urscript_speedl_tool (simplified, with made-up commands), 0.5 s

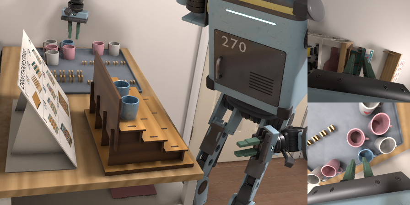R -294 632 1790, -4 100 0, -100 -4 -1, 22. L 344 666 1036, -90 -1 -43, 1 -100 1, 24. Base. Camera 724, 5 46 89, 99 -12 0

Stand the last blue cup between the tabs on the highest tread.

right: speedl(in_tool([-0.001, 0.000, 0.075, 0.00, 0.00, 0.09]), a=5)
right: rq_move(205)
left: speedl(in_tool([0.000, 0.000, 0.000, 0.00, 0.00, 0.00]), a=5)
left: rq_move(199)
set_base([0.000, 0.000, 0.000])
